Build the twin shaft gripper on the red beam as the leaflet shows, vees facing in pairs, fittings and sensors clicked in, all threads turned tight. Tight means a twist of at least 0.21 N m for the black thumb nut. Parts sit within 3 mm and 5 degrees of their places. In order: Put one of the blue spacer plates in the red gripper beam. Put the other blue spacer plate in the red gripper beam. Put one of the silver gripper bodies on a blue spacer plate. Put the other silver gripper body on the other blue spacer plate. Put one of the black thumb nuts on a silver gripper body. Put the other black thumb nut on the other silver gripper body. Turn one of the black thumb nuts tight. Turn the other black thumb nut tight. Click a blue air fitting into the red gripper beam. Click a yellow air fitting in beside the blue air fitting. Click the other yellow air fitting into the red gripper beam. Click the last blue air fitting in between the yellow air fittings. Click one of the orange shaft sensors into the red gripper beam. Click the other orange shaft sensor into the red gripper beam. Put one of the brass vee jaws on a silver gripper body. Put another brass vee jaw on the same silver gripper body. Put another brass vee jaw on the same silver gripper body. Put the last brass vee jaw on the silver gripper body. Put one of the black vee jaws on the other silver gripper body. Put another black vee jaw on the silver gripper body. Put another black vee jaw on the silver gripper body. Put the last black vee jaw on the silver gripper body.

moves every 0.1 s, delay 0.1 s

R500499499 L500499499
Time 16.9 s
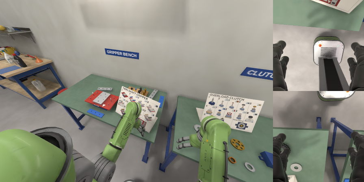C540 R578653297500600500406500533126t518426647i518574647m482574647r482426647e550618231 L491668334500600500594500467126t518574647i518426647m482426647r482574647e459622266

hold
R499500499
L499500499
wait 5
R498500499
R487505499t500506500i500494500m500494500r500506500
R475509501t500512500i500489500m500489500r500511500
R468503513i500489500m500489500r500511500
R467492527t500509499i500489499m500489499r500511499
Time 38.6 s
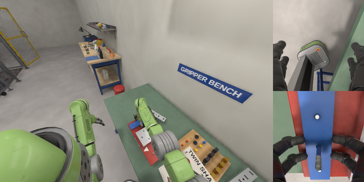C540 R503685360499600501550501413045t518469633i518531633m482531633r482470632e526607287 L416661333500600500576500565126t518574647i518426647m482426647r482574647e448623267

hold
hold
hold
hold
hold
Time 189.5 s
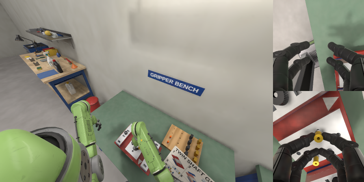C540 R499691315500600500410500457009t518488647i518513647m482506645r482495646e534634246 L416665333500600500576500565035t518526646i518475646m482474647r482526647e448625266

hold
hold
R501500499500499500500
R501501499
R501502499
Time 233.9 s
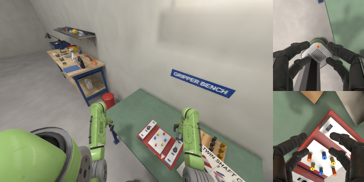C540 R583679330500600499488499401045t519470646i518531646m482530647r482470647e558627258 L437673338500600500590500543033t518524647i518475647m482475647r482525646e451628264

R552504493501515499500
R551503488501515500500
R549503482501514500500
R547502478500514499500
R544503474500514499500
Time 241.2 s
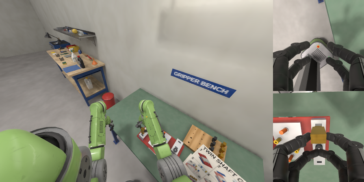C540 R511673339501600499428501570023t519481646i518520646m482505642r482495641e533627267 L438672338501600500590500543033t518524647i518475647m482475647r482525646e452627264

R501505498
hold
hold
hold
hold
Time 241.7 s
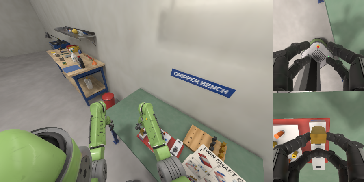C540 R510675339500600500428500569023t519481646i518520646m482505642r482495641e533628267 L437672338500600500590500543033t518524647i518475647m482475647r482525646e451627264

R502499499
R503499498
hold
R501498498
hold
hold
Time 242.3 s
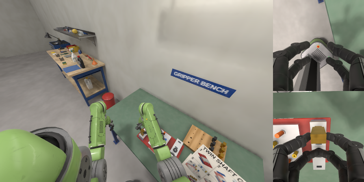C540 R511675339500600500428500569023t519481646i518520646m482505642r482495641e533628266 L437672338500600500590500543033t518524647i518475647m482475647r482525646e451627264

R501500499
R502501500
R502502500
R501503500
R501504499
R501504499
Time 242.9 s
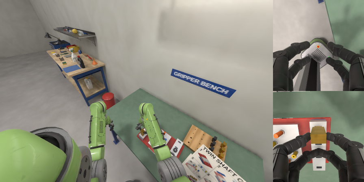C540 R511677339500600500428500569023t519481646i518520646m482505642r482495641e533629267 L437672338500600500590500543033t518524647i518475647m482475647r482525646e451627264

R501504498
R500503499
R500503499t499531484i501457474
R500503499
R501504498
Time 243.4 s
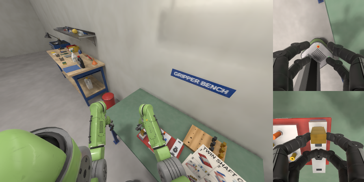C540 R511680339500600500428500569023t518481646i518520646m482505642r482495641e533630266 L437672338500600500590500543033t518524647i518475647m482475647r482525646e451627264

R501504498
R501503499
hold
hold
Rt500524489i501466483m500478487r500522487
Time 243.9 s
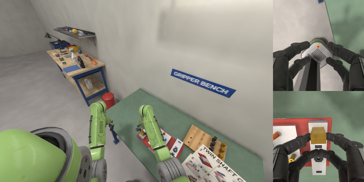C540 R511681339500600500428500569023t518481646i518520646m482505642r482495641e533630266 L437672338500600500590500543033t518524647i518475647m482475647r482525646e451627265

Rt500508497i500487496m500492496r500508496
Rt500499500i500500501m500501500r500499500
Rt500499500i500501500
Rt500499500i500502500m500501500r500499500
R501497498t500499500i500502500m500501500r500499500
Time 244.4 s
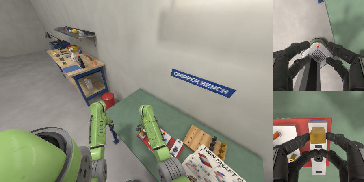C540 R511681339500600500428500569029t518478646i518522647m482507642r482493642e533630266 L438672338500600500590500543033t518524647i518475647m482475647r482525646e451627264

R501488498t500495500i500505500m500508501r500492501
R503477499t500490500i500511500m500518503r500482503
R515469498500501500500t500492500i500509500m500519504r500481504
R530468496500503500500t500497500i500504500m500515503r500485503
R543477495500506500500m500509502r500491502
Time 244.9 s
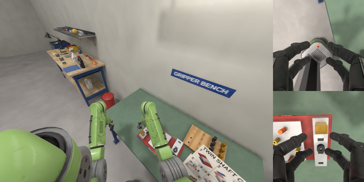C540 R520668339500600501430499572046t518469646i518531647m482526646r482474646e536627266 L438672338501600500590500543033t518524647i518475647m482475647r482525646e452627264

R551488495500510500500
R555496496499513500500
R556500496499516499500
R555504495499518499500r500499500
R554505495500518499500
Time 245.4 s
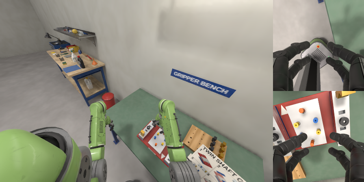C540 R546667337499600500450500586045t518470646i518530647m482529647r482471647e546627263 L437672338500600500590500543033t518524647i518475647m482475647r482525646e451627264

R554506494500517499500
R554506492500517500500
R554506491500518500500
R553507490500518499500
R552506489500517499500
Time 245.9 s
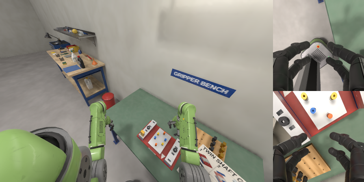C540 R578671333499600500484500599045t518470646i518530647m482529647r482470647e557630262 L437672338500600500590500543033t518524647i518475647m482475647r482525646e451627264

R552506488500517499500
R552506486500518499500
R552506484500518499500
R551506483500517499500
R551507482500517499500
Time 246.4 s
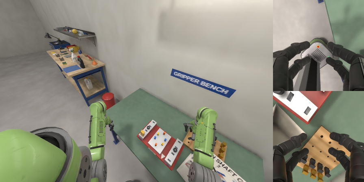C540 R604675326500600500514500599045t518470646i518530647m482529647r482470647e568631260 L437672338500600500590500543033t518524647i518475647m482475647r482525646e451627264

R550506480500518499500e521497497
R549506479500518499500e521495496
R548506478500517499500
R548507476500517499500
R548507476501518499500
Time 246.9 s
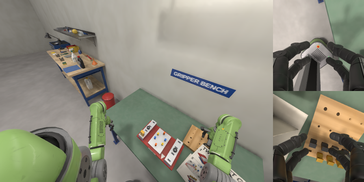C540 R631679315500600499545501589044t518470646i518530647m482529647r482470647e580629259 L437672338500600500590500543033t518524647i518475647m482475647r482525646e451627264

R547509476501518499500
R546512477500516499500
R545515477500514499500
R542521479500510499500
R537527481500507499500
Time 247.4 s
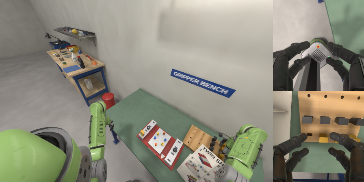C540 R658689302499600499569501572044t518470646i518530647m482529647r482470647e594624257 L437672338500600500590500543033t518524647i518475647m482475647r482525646e451627264

R525531487501504499500
R513530493
R503518498
R499505500
hold
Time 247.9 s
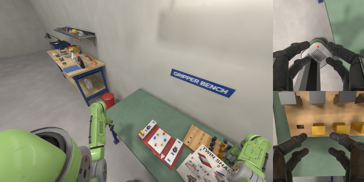C540 R663699299500600500571500571044t518470646i518530647m482529647r482470647e600621257 L437672338500600500590500543033t518524647i518475647m482475647r482525646e450627264

hold
hold
hold
R498499500
hold
hold
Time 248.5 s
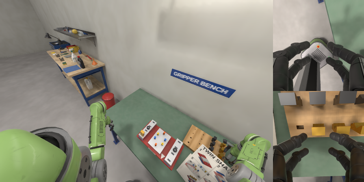C540 R663699299500600500571500571044t518470646i518530647m482529647r482470647e599621257 L437672338500600500590500543033t518524647i518475647m482475647r482525646e450627264

hold
R499507499t500505500i500494500m500494500r500506500
R499515499500499500500t500511500i500489500m500488500r500511500
R499515499t500512500i500488500m500487500r500512500
R499510499t500511500i500488500m500489500r500512500
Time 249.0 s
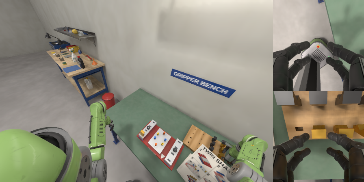C540 R663705299500600500570500571027t518480647i518522647m482519647r482480647e601619258 L437672338500600500590500543033t518524647i518475647m482475647r482525646e451627264

R498505499t500505498i500490497m500491497r500509497
R498501499500501500500t500517492i500474488m500477488r500523489
Rt500527485i500461477m500466478r500533479
R499500499500499500500t500528485i500459476m500470480r500530481
Rt500531484i500457474m500473483r500527483
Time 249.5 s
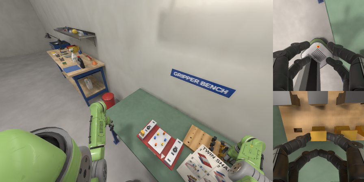C540 R663706299500600500570500571023t518481646i518520646m482504640r482494641e602619259 L437672338500600500590500543033t518524647i518475647m482475647r482525646e451627264

R499499499500500499500m500474484
hold
Rm500474483
R499498499
R499497499
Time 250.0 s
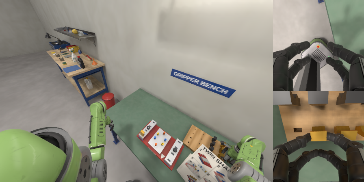C540 R663706299500600500570500571023t518481646i518520646m482504641r482494641e601619258 L437672338500600500590500543033t518524647i518475647m482475647r482525646e451627264

R499494499
R499489500
R498480500
R496471501
R489461506500498500500
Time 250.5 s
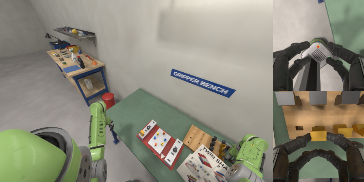C540 R662696300501600500570499572023t518481646i518520646m482504641r482494641e598622257 L437672338500600500590500543033t518524647i518475647m482475647r482525646e450627264

R481455513500496501500
R473457520499493501500
R467462524499489500500
R462467527500485501500
R460471529500483501500
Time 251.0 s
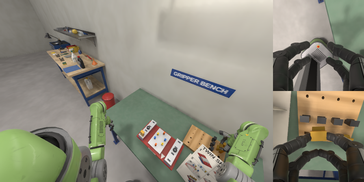C540 R648678310501600500557499582023t518481646i518520646m482504641r482494641e590624260 L437672338500600500590500543033t518524647i518475647m482475647r482525646e451627264

R458475528500482501500
R455479526499482501500
R452482524499482501500
R451484522500482501500
R449486519500482501500
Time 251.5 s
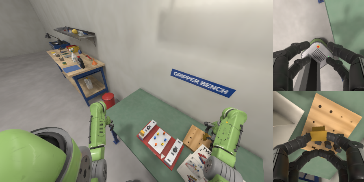C540 R624667324501600500527500596023t518481646i518520646m482504641r482494641e579624264 L437672338500600500590500543033t518524647i518475647m482475647r482525646e451627264

R448488518500482501500
R447490517500482501500
R446491515500482501500
R446493513500482501500
R447494512499483500500e478492502
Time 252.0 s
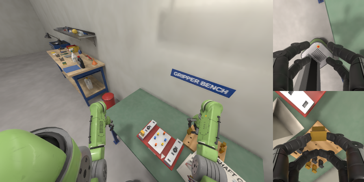C540 R596662333500600500494500600023t518481646i518520646m482504641r482494641e566624266 L437672338500600500590500543033t518524647i518475647m482475647r482525646e451627264

R446494512499482500500e478489502
R446495511500482501500e479493502
R447497510500483501500e480497503
R447496510500483501500
R447497509500482501500
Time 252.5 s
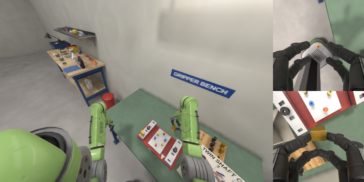C540 R567661340501600500462501592023t518481646i518520646m482504641r482494641e554622267 L437673338500600500590500543033t518524647i518475647m482475647r482525646e451628264

R447499509500482501500
R446501509500482501500
R446501510501483501500
R447504509501485501500
R449508509500488501500
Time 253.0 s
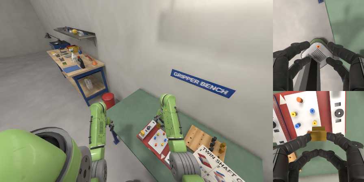C540 R538663346501600500434501576023t518481646i518520646m482504641r482494641e543621271 L437673338500600500590500543033t518524647i518475647m482475647r482525646e451628264

R453516508500492501500
R459522506501495501500
R475525503
R491524501
R499514499
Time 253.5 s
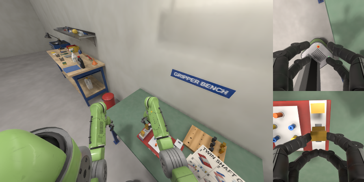C540 R520675349501600499428501569023t518481646i518520646m482504641r482494641e536624274 L438673338500600500590500543033t518524647i518475647m482475647r482525646e452628264

R502504498
hold
hold
hold
hold
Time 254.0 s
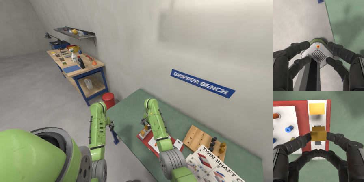C540 R520676349500600500428500570023t518481646i518520646m482504641r482494641e536625274 L437673338500600500590500543033t518524647i518475647m482475647r482525646e451628264

Ri499456474
R502498498
hold
Ri499457474
Ri499457474
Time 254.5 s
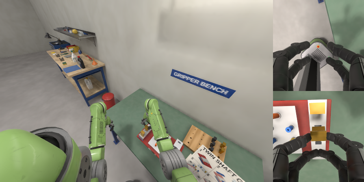C540 R521676349500600500428500570023t518481646i518520646m482504641r482494641e536625274 L437673338500600500590500543033t518524647i518475647m482475647r482525646e451628264

R501499499i499457474
R501500498i499456474
R501501497499500500500i499456474
R501502497i499456474
R501503498i499457474
R501504498i499457474
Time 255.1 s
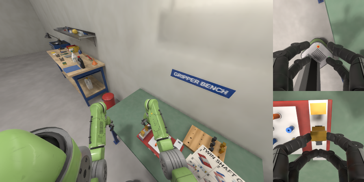C540 R521677348500600499428501570023t518481646i518520646m482504641r482494641e536626274 L437673338500600500590500543033t518524647i518475647m482475647r482525646e451628264

R500503498t501530485i499456474
R500503498i499456474
R501504499i499456474
R501504499i499457474
R501504498i499457474
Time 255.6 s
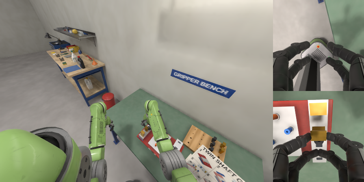C540 R521680348500600499428501570023t519481646i518520646m482504641r482494641e536627273 L437673338500600500590500543033t518524647i518475647m482475647r482525646e451628264

R500504498i499457474
R500504498i499456474
R501502498i499456474
R501500498i499457474
hold
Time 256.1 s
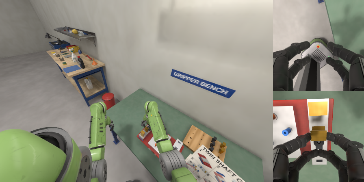C540 R521682348500600499428501570023t519481646i518520646m482504641r482494641e536627273 L437673338500600500590500543033t518524647i518475647m482475647r482525646e451628264

hold
R500501498500501500500t500516493i499476490m500486492r500515492
Rt500499500i500499500m500499500r500501500
R500500498i500501500m500501500r500499500
Rt500499500i500501500m500501500r500499500
R501500499t500499500i500501500m500501500r500499500
